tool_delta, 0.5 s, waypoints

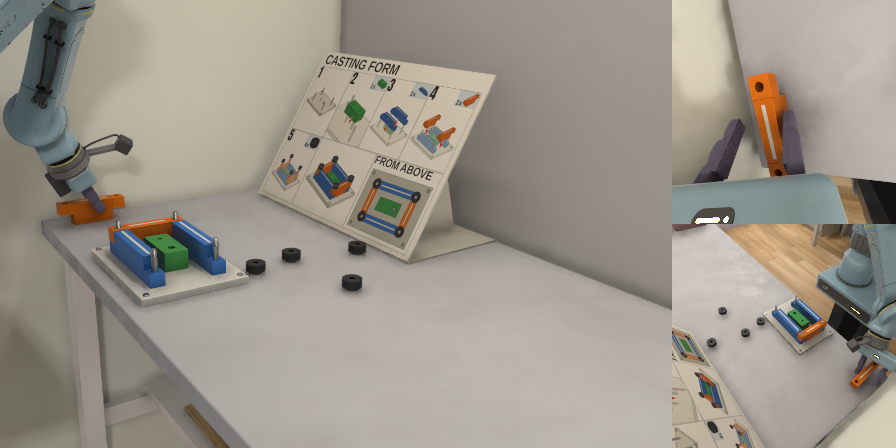R -402 357 1145, 26 85 46, 60 22 -76, 47. Camera 390, 1 31 95, 100 -4 0

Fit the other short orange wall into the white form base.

R499501504500500500460
